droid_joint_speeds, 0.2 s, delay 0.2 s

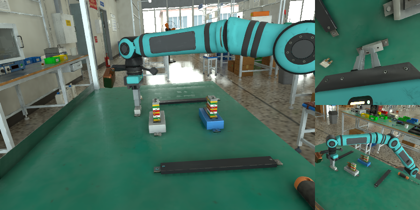R joints 24 42 52 0 86 -29, 959 -406 39, 0 0 -100, -8 100 0, 18. Base. Camera 714 396 314, 18 -93 -33, -98 -17 -6

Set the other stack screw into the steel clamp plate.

[0.00, 0.00, -0.01, 0.00, 0.01, 0.00, 1.00, 0.000, 0.000, 0.00]
